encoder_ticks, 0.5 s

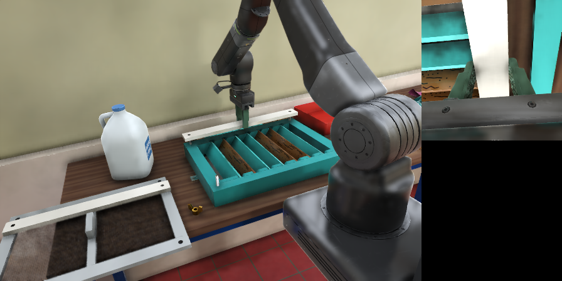R joints -9 52 77 0 50 -82, 621 19 92, 0 0 -100, 100 0 0, 42. Torso joints 448. Base. Camera -301 420 533, 86 -25 -45, -33 -94 -9
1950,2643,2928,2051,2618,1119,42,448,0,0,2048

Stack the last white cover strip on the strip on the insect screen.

1950,2618,2924,2050,2647,1119,33,448,0,0,2048
